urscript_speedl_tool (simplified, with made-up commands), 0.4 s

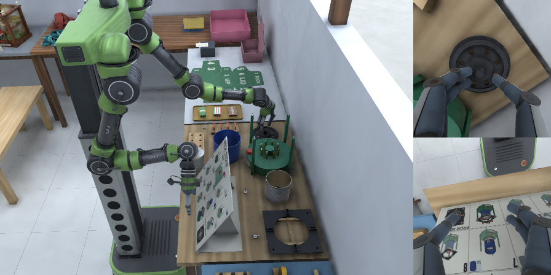R -111 1188 979, 0 100 0, 6 0 100, 87, tips 0 -53 146, 12 52 147, -12 52 147. L 281 1266 1567, 0 100 0, 77 0 64, 36, tips 0 27 146, 12 -26 147, -12 -26 146. Base. Camera 1327, -2 65 76, 100 4 0

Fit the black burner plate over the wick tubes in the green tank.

right: speedl(in_tool([0.000, 0.000, 0.000, 0.00, 0.00, 0.00]), a=5)
right: rq_move(77)
right: set_thumb([0.000, 0.000, 0.000])
right: set_index([0.000, 0.000, 0.000])
right: set_middle([0.000, 0.000, 0.000])
left: speedl(in_tool([-0.005, -0.004, 0.022, 0.00, 0.00, 0.02]), a=5)
left: rq_move(182)
left: set_thumb([0.000, 0.000, 0.000])
left: set_index([0.000, 0.000, 0.000])
left: set_middle([0.000, 0.000, 0.000])
set_base([0.000, 0.000, 0.000])
